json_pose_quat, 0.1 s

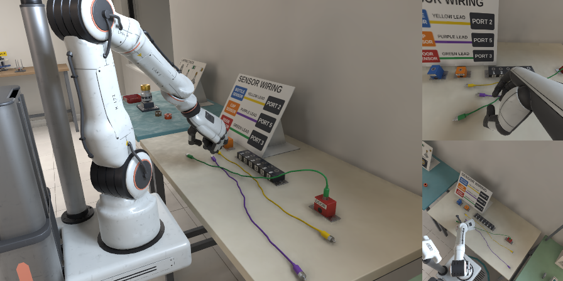R 406 296 78, -4 47 -88, 89 -38 -24, 12, tips 25 42 155, 25 90 156, 9 62 105, -14 57 94, -30 55 85. Base. Camera -37 -745 529, 38 85 -35, 90 -43 -4
{"arm": {"position": [0.406, 0.296, 0.078], "rotation": [0.218, -0.823, -0.512, -0.114], "gripper": 0.012, "thumb": [0.025, 0.042, 0.155], "index": [0.025, 0.090, 0.156], "middle": [0.009, 0.062, 0.105], "ring": [-0.014, 0.057, 0.094], "little": [-0.030, 0.055, 0.085]}, "base": [0.000, 0.000, 0.000]}

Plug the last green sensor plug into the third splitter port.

{"arm": {"position": [0.402, 0.315, 0.068], "rotation": [0.194, -0.781, -0.581, -0.121], "thumb": [0.024, 0.042, 0.155], "middle": [0.008, 0.062, 0.105], "little": [-0.030, 0.055, 0.084]}}
